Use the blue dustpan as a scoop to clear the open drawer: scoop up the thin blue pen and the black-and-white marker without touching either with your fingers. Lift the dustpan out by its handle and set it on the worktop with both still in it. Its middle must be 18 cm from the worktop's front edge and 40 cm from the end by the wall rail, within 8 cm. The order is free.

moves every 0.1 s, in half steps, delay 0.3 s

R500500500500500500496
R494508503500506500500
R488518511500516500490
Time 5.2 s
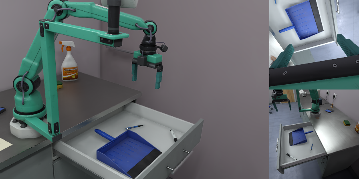C522 R515594497500600500576500435110

R477532519500526500500
R468542525500536500484
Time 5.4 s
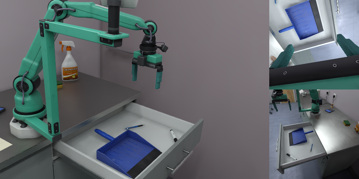C522 R515594497500600500576500435110

R463550528500542500500
R459554530500546500491
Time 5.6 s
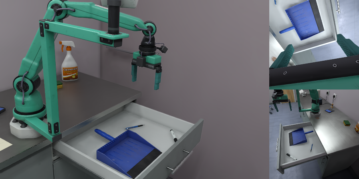C522 R514596498500600500572500430110

R459556530500548500500
R459556530500548500493
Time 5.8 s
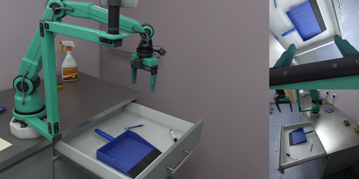C522 R511600500500600500564500423094

R459556530500548500500
R459556530500548500495
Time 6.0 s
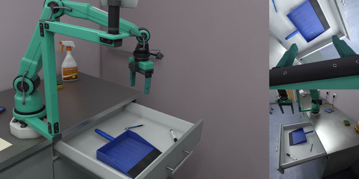C522 R508604503500600500553500415089

R459556530500548500500
R459556530500548500493
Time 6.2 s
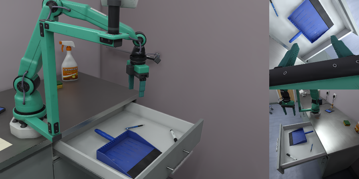C522 R504609505500600500541500409082

R459556530500548500500
R457556533500548500494
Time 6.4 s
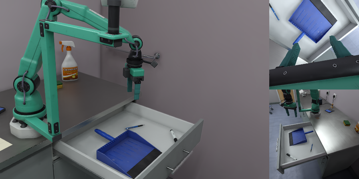C522 R501613508500600500529500404077

R459556530500548500500
R459556530500548500494
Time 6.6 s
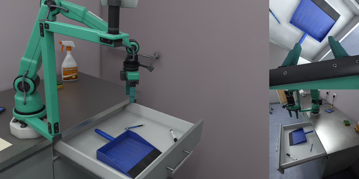C522 R498618510500600500516500401070

R459556530500548500500
R459556530500548500495
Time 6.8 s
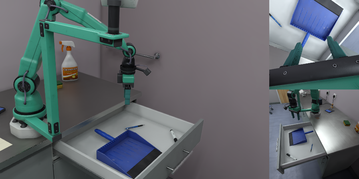C522 R495622512500600500503500400064

R459560530500546500500
R459566530500546500495
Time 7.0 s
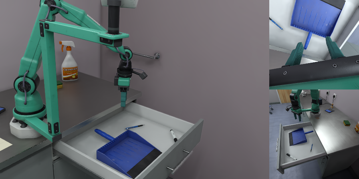C522 R491627515500600500490500401058

R459576530500546500500
R459588530500546500500
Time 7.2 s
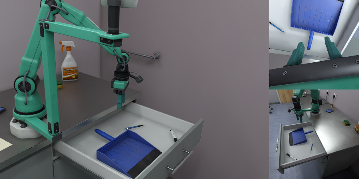C522 R488631517500600500477500403053

R463602528500540500500
R470610524500534500500
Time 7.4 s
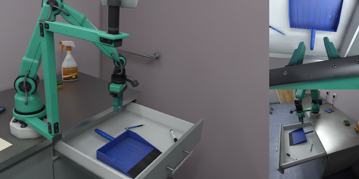C522 R485637520500600500465500406048

R475614519500524500500
R480614514500518500500
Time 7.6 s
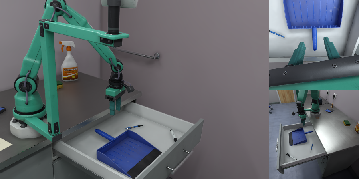C522 R482644522500600500454500411048

R485600509500512500500
R489582506500508500500
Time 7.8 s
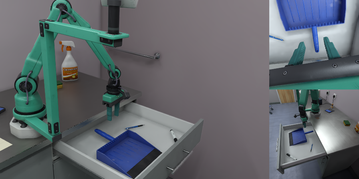C522 R480653524500600500447500415048

R493554503
R496530503
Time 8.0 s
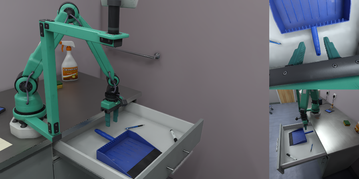C522 R478662525500600500444500417048

hold
hold
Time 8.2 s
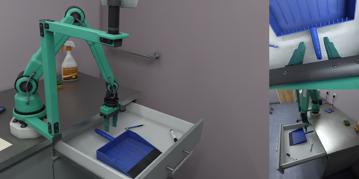C522 R478667525500600500442500418048

hold
R500502500
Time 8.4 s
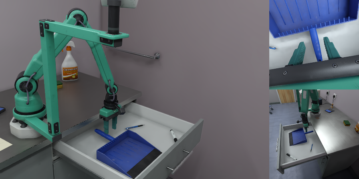C522 R478669525500600500442500418048

R500512500
R500528498
R500550498
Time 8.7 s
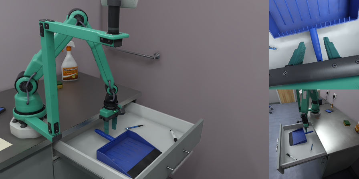C522 R478669525500600500442500418048

R502568498
R502574498
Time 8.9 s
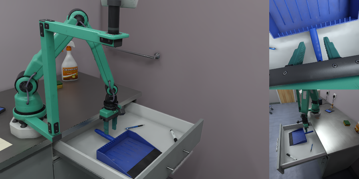C522 R478671525500600500442500418048

R504570497
R506558497
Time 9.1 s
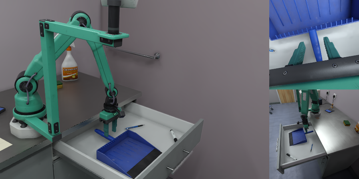C522 R478675525500600500442500418048

R507546495
R513530491
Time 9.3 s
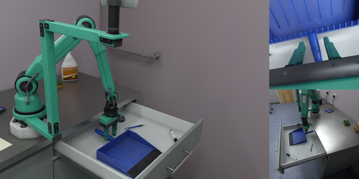C522 R478681525500600500442500418048

R514518489
R513508491
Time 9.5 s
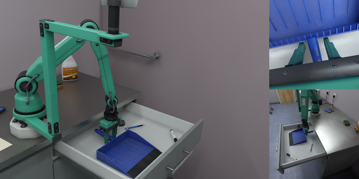C522 R478685525500600500442500418048

hold
hold
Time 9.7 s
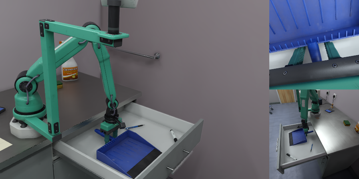C522 R479687524500600500442500418048

hold
R500500500500502500460
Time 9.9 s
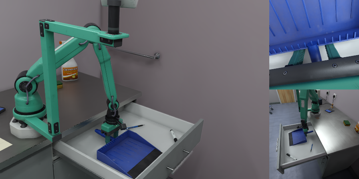C522 R480688523500600500442500418048

R500500500500502500460
R500500500500500500460
hold
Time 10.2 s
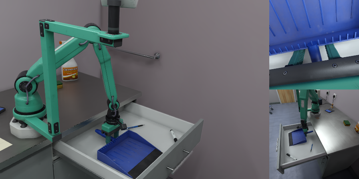C522 R480688523500600500442500419048

hold
hold
R500500500500500500471
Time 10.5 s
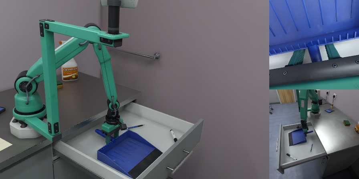C522 R480688523500600500442500419048

hold
hold
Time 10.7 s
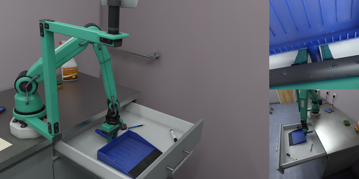C522 R480688523500600500442500419022

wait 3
R500484500
R500470498
R497460496500490498500
R495460495500480498500
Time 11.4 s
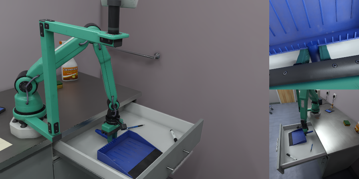C522 R480688523500600500442500419022

R490468492502468498500
R486480489500458498500
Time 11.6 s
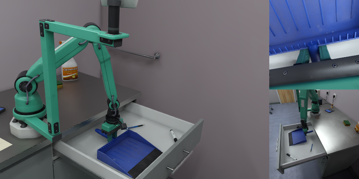C522 R480685523499600500442500418022

R485488487500454498500
R483494487499452496500
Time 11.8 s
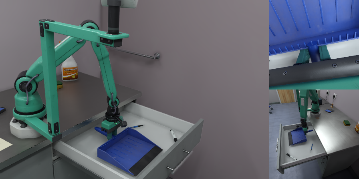C522 R480682523500600500447500415022

R483494487499452496500
R483496487499450496500
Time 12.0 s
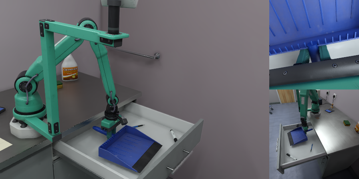C522 R479681522500600500457500410022

R483496487499450496500
R483496487499450496500
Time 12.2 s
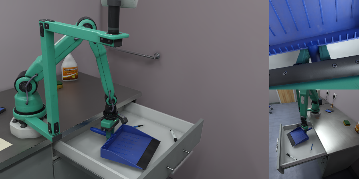C522 R477680521501600500470500405022

R483496487497452496500
R484496489498452498500
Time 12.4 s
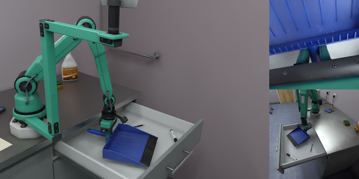C522 R476680520502600500483501401022

R482498489498452498500
R480498490498450498500
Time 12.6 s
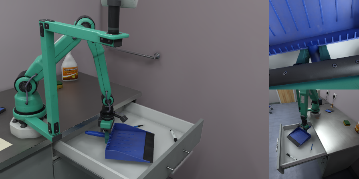C522 R474680519502600500497501400022

R479498488497450496500
R480498490498450498500
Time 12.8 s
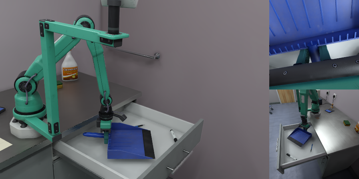C522 R473680518502600500510500401022

R480498490498450498500
R478500492498450498500
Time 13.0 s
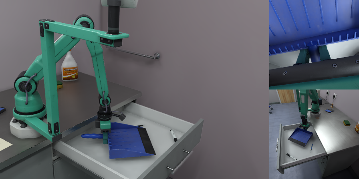C522 R472680517502600500524500403022

R476500490498450498500
R474500493498452500500
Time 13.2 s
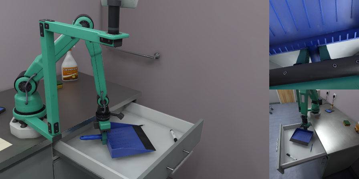C522 R470680516503600501537500407022

R474502493498452500500
R473502495498452502500
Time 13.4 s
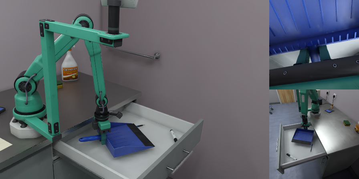C522 R468680515503600501550499413022

R475504495498456502500
R475504497498462502500
